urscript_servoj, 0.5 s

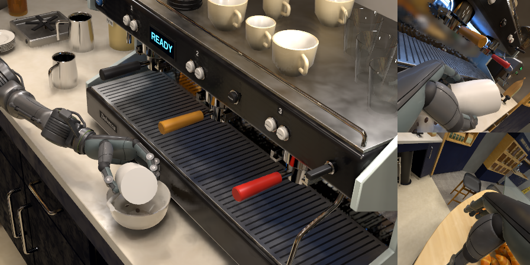R joints 41 72 119 72 -103 39, 568 -452 389, 0 0 -100, 100 0 0, 114, tips 18 -13 147, 25 124 148, 5 125 149, -15 125 145, -33 123 122. L joints 34 22 65 -26 -28 121, 921 448 136, 91 -29 -30, -33 -93 -13, 66, tips 19 -14 148, 25 -100 149, 5 -95 149, -15 -92 145, -33 -106 130. Torso joints 830. Camera 1886 -228 1041, -62 56 -55, 65 76 4
servoj([0.7153, 1.2492, 2.0816, 1.2537, -1.7942, 0.6786]) # right
rq_move(0) # right
set_thumb([0.018, -0.013, 0.147]) # right
set_index([0.025, 0.124, 0.148]) # right
set_middle([0.005, 0.125, 0.149]) # right
set_ring([-0.015, 0.125, 0.145]) # right
set_little([-0.033, 0.123, 0.122]) # right
servoj([0.6018, 0.3902, 1.1344, -0.4566, -0.4846, 2.1163]) # left
rq_move(108) # left
set_thumb([0.019, -0.014, 0.148]) # left
set_index([0.025, -0.100, 0.149]) # left
set_middle([0.005, -0.095, 0.149]) # left
set_ring([-0.015, -0.092, 0.145]) # left
set_little([-0.033, -0.106, 0.130]) # left
set_torso([0.830])

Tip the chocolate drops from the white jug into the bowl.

servoj([0.5653, 0.3784, 1.0942, -0.9103, -0.3403, 2.6923]) # left
rq_move(142) # left
set_thumb([0.019, -0.036, 0.145]) # left
set_index([0.024, -0.089, 0.149]) # left
set_middle([0.005, -0.088, 0.148]) # left
